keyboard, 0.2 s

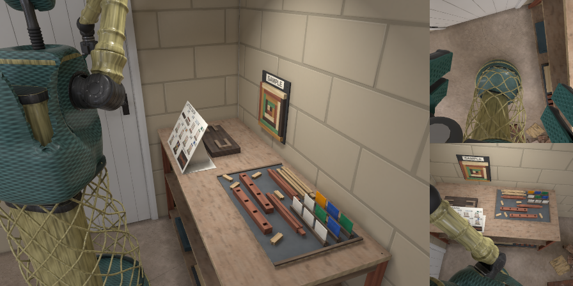R -675 370 1692, 0 100 0, 98 0 -21, 112. Base. Camera 1670, -1 44 90, 100 2 0

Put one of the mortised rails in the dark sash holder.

B 15 -1 -7.2
